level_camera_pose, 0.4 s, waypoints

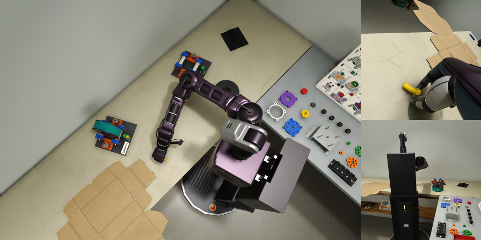R -102 1292 187, 0 100 1, -39 0 -92, 2, tips 13 30 104, 13 51 105, 5 37 56, -8 34 51, -18 33 46. Base. Camera 1305, -1 96 29, 100 1 0
R474823297500600501461500408002t500500500i500500500m500500500r500500500l500500500 B500500500

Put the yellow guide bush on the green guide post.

R474815297500600501461500408000t502516494i503484494m500500498r500500498l500500498
